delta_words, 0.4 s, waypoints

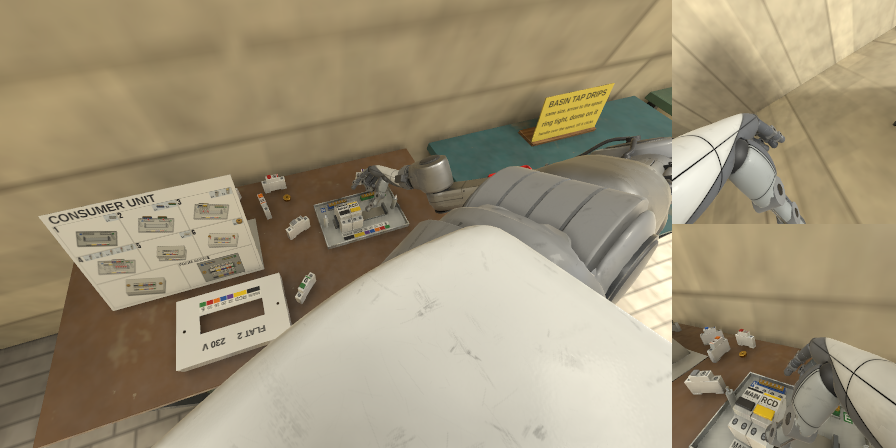R 77 650 501, -54 81 -23, -39 0 92, 50, tips 11 5 134, 16 96 136, 7 47 79, -11 44 71. L -616 87 -199, -19 -7 98, 98 -7 19, 104, tips 9 10 133, 25 -112 135, 6 -113 135, -11 -113 131. Base. Head -43 58. Camera 758, 0 85 53, 100 0 0

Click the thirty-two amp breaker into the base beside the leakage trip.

R right 11 up 4 away 38 tipaway 10 ccw 20 tipright 15 open 1t500500500i500500500m499500501r500500500 L right 0 B500500500 E498500
